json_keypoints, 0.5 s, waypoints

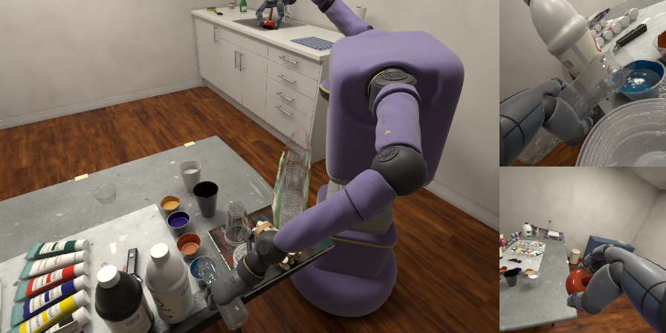R 466 -98 1234, 9 49 -87, 94 24 23, 41, tips 17 12 106, 26 68 107, 7 69 107. L 429 706 779, 12 3 -99, -74 -66 -11, 0, tips 19 -28 101, 26 -40 102, 7 -40 102. Camera 293 1022 1439, 17 -78 -61, -98 -21 1
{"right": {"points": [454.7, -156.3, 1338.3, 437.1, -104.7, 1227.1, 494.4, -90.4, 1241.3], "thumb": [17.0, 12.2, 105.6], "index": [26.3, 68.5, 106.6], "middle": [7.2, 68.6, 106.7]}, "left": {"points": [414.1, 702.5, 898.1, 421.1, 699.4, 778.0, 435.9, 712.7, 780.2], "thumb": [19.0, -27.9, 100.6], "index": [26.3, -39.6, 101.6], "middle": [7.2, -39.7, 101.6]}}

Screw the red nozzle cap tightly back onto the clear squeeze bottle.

{"right": {"points": [454.7, -156.6, 1338.2, 444.3, -103.0, 1228.9, 487.2, -92.3, 1239.6], "thumb": [19.0, 63.2, 80.7], "index": [26.3, 31.5, 87.7], "middle": [7.2, 46.2, 100.3]}, "left": {"points": [415.3, 701.6, 900.0, 421.0, 699.3, 779.8, 435.8, 712.5, 781.9], "thumb": [23.0, -65.9, 79.6], "index": [26.3, -15.9, 83.6], "middle": [7.2, -27.9, 95.6]}}
